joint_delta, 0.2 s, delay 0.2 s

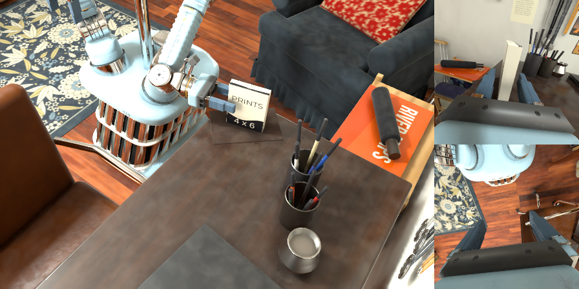R joints -60 21 -4 61 -11 115 53, 311 36 181, 0 0 -100, 0 100 0, 94. L joints 14 -17 -9 134 -115 92 -57, 226 595 86, -22 98 1, 98 22 0, 48. Torso joints 237. Camera 903 994 849, -53 -35 -77, -59 81 4

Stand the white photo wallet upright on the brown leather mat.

R500499500500500500500500 L487497527512525532495506
